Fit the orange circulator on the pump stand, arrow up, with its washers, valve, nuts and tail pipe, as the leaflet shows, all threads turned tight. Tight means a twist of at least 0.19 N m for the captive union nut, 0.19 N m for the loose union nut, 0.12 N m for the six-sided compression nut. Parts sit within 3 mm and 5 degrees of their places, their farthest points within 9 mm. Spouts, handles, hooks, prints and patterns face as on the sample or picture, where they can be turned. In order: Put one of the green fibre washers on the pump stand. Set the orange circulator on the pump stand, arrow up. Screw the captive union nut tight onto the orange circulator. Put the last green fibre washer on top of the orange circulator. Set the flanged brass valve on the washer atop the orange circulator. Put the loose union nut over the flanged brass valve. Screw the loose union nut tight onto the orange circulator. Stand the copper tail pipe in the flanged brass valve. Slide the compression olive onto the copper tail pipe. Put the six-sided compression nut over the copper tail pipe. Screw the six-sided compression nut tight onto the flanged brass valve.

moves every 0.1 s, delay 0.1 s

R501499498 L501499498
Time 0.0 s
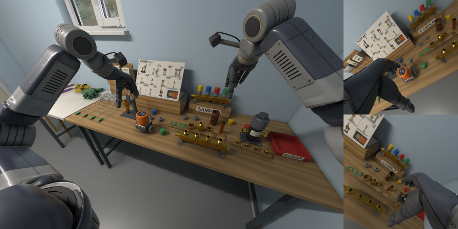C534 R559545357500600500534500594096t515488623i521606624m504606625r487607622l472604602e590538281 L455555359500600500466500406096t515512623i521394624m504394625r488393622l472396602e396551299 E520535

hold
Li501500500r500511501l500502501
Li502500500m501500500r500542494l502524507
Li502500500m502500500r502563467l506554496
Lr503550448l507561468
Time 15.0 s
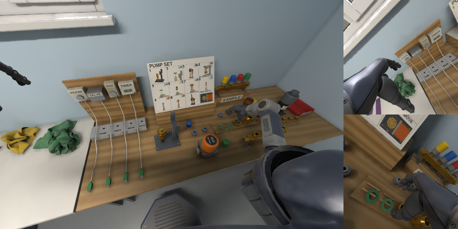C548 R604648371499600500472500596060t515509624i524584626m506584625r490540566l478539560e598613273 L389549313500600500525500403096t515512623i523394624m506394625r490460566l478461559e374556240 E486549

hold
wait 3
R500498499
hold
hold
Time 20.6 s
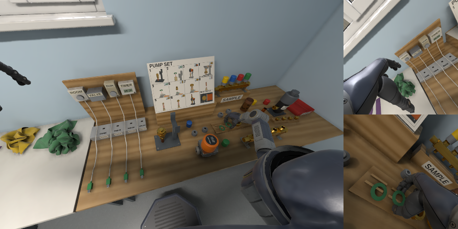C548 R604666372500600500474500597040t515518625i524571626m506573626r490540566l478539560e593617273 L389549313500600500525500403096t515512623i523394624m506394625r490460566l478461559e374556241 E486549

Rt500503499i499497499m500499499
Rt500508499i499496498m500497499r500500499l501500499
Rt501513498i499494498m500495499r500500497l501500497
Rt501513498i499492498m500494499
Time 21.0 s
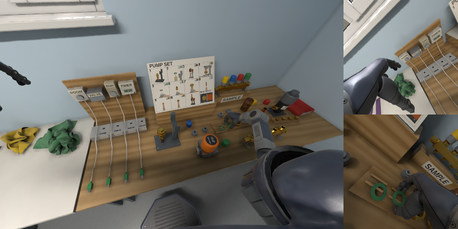C548 R604666372500600500474500597038t515519624i524570625m506573625r490540566l479539559e593617273 L389549313500600500525500403096t515512623i523394624m506394625r490460566l478461559e374556240 E486549

Rr500500497l501500497
Rt501511498r500500497l501500497
hold
R500499499r500500497l500500498
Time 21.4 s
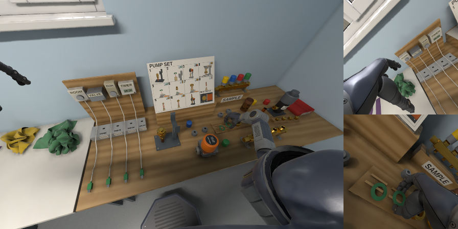C548 R604666372500600500474500597036t515520624i524570625m506572625r491540561l479539555e593617273 L389549313500600500525500403096t515512623i523394624m506394625r490460566l478461559e374556240 E486549

R500492499r500500497l500500498
R500481499t500509499i499493499l500500498
R499467499t500507499i499495499m500496499r499501498l500501498
R495457498500499500500t500504500i500497500m500497500
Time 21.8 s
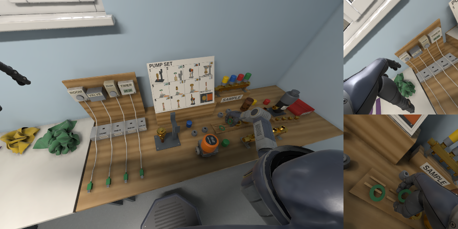C548 R604661371500600499474501597023t516528623i523563624m506568624r491540558l479539553e594617273 L389549313500600500525500403096t515512623i523394624m506394625r490460566l478461559e374556240 E486549

R484454495500495500500t500504500i500497500m500497500r500501499l500501499e510491501
R480464494500494500500t499500501i500498501m500497501r500499508l500499508
R488483496t499501501i500498501m500497501l500499508
Rt499501501i500497501m500497501r500500507
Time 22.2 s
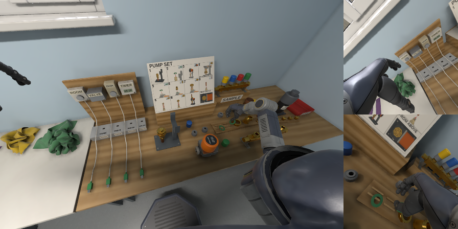C548 R598644370500600500469500595019t515529624i523561625m506565625r490540562l479539556e597614273 L389549313500600500525500403096t515512623i523394624m506394625r490460566l478461559e374556241 E486549

Rt500503500i500496500m500495500
Rt500504500i500495500m500495500
R500499499t500504500i500494500m500495500
Rt500504500i500495500m500495500
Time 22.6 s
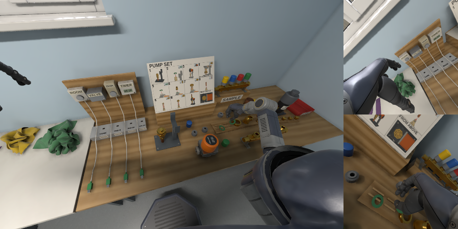C548 R597644370500600499469501595010t515533624i523557626m506559625r490540566l479539560e597614273 L389549313500600500525500403096t515512623i523394624m506394625r490460566l478461559e374556240 E486549

Rt500504500i500495500m500495500
Rt500504500m500495500
Rt500502500i500499500m500497500
R501502500501502496500t500491500i500512500m500511500
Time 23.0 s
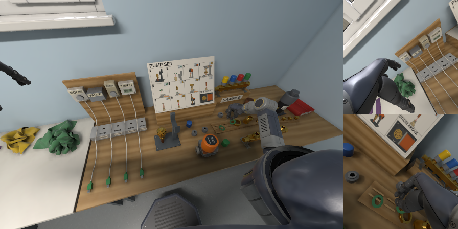C548 R597644370500600499469501595000t515537624i524551626m506553626r490540566l479539560e597614273 L389549313500600500525500403096t515512623i523394624m506394625r490460566l478461559e374556240 E486549

R502505502501505491500t500482500i501524501m500521500
R503507503501507488500t500476500i501529500m500524500
R503508504502507486500t500482500i500520499m500519500
R503509504502508484500
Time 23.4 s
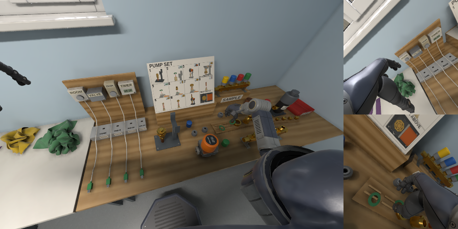C548 R599647371514599500477503597043t515518624i524577626m506575626r490540566l479539560e596615272 L389549313500600500525500403096t515512623i523394624m506394625r490460566l478461559e374556240 E486549

R503510504502508484500
R503510505502508485500
R503510505502508485500
R503510505502508484500
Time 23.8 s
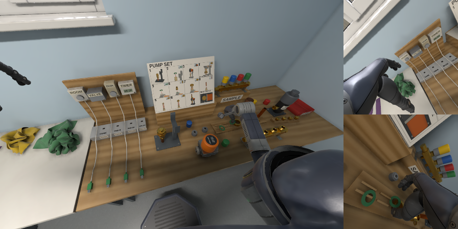C548 R601651374537593500490504599056t515511624i524582625m506582626r490540566l479539560e592618272 L389549313500600500525500403096t515512623i523394624m506394625r490460566l478461559e374556240 E486549

R504510505502509484500
R504510505501509484500e494501509
R504510504501508484500e494500511
R504509504502507486500e493500510
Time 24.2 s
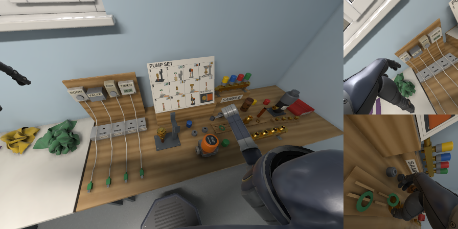C548 R604655376558582495504503600056t515511624i524582625m506582626r490540566l479539560e588620276 L389549313500600500525500403096t515512623i523394624m506394625r490460566l478461559e374556240 E486549

R503507504502506488500
R502504502501503492500
hold
hold
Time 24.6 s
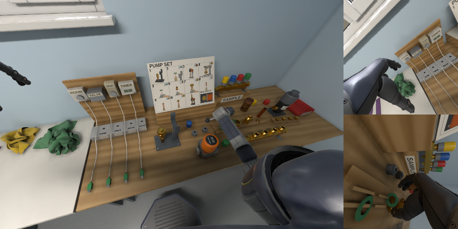C548 R605658378569572492511500599056t515511624i524582625m506582626r490540566l479539560e586620279 L389550313500600500525500403096t515512623i523394624m506394625r490460566l478461559e374556240 E486549

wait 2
R501500499
R501500499500501500500
hold
R501499499
